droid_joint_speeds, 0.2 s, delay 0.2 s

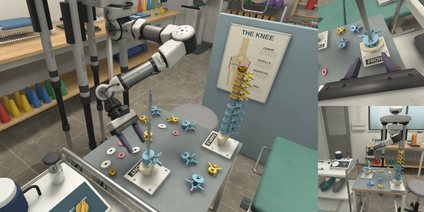R joints -1 96 116 124 137 91 -129, 602 -321 836, 69 -4 -72, -6 -100 0, 60. Torso joints 652. Base. Camera 977 -779 1407, -44 70 -56, 83 56 5

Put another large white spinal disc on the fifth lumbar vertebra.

[-0.12, -0.08, 0.44, 0.32, 0.55, -0.12, -0.05, 0.45, 0.000, 0.000, 0.000, 0.00]
